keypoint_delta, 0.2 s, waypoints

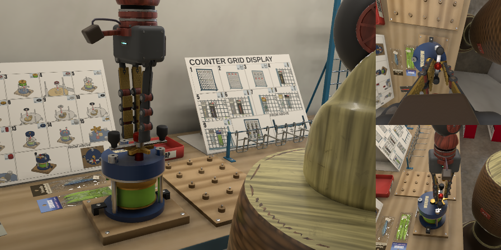R -83 194 647, 0 100 0, 61 0 -79, 24. Camera 385, 1 28 96, 100 -2 0

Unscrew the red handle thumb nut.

R500499500514501493486501508
